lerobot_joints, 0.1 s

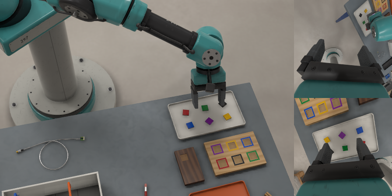R joints -22 73 48 127 -60 81, 797 79 869, 42 -29 -86, -58 -82 0, 70. L joints -6 16 114 -30 29 -139, 603 284 1077, 42 -11 -90, 21 -95 22, 94. Camera 1207 -589 2094, -38 37 -85, 69 73 1
{"right_j1.pos": -22.2, "right_j2.pos": 72.5, "right_j3.pos": 47.6, "right_j4.pos": 127.2, "right_j5.pos": -59.7, "right_j6.pos": 80.7, "right_grip.pos": 74, "left_j1.pos": -6.0, "left_j2.pos": 16.1, "left_j3.pos": 114.3, "left_j4.pos": -30.4, "left_j5.pos": 29.2, "left_j6.pos": -139.3, "left_grip.pos": 100}

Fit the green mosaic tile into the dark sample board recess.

{"right_j1.pos": -22.1, "right_j2.pos": 72.9, "right_j3.pos": 47.5, "right_j4.pos": 126.9, "right_j5.pos": -59.2, "right_j6.pos": 80.9, "right_grip.pos": 74, "left_j1.pos": -6.0, "left_j2.pos": 16.1, "left_j3.pos": 114.3, "left_j4.pos": -30.3, "left_j5.pos": 29.2, "left_j6.pos": -139.3, "left_grip.pos": 100}
